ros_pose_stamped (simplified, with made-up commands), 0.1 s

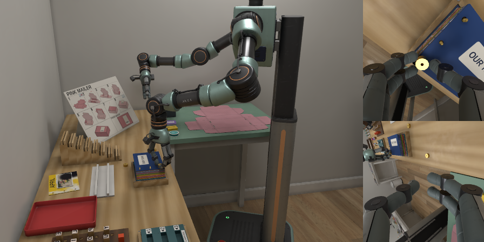R 577 15 215, -31 71 -63, 25 -58 -78, 10, tips 0 -14 146, 12 13 146, -12 13 146. L 350 501 86, 0 0 -100, 91 -41 0, 16, tips 0 17 145, 12 -16 147, -12 -16 147. Base. Camera -32 1619 668, 24 -91 -33, -97 -25 -1
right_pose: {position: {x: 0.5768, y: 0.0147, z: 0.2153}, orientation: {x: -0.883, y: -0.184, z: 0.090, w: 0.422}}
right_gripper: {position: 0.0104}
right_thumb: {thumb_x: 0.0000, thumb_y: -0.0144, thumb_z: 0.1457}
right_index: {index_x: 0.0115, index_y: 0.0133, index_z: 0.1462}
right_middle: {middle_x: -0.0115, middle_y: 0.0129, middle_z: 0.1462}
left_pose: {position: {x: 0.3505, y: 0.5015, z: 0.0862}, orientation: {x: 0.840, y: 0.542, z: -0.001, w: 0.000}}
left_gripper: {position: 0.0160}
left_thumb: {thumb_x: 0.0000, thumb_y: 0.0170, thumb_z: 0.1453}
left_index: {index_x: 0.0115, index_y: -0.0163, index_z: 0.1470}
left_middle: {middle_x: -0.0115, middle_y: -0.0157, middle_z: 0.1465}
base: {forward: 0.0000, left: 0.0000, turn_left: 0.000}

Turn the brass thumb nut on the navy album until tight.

right_pose: {position: {x: 0.5770, y: 0.0147, z: 0.2153}, orientation: {x: -0.883, y: -0.183, z: 0.090, w: 0.422}}
right_gripper: {position: 0.0100}
right_thumb: {thumb_x: 0.0000, thumb_y: -0.0144, thumb_z: 0.1458}
right_index: {index_x: 0.0115, index_y: 0.0130, index_z: 0.1461}
right_middle: {middle_x: -0.0115, middle_y: 0.0127, middle_z: 0.1462}
left_pose: {position: {x: 0.3497, y: 0.5004, z: 0.0858}, orientation: {x: 0.931, y: 0.365, z: -0.002, w: 0.001}}
left_gripper: {position: 0.0087}
left_thumb: {thumb_x: 0.0000, thumb_y: 0.0131, thumb_z: 0.1453}
left_index: {index_x: 0.0115, index_y: -0.0107, index_z: 0.1465}
left_middle: {middle_x: -0.0115, middle_y: -0.0111, middle_z: 0.1465}
base: {forward: 0.0000, left: -0.0002, turn_left: 0.000}
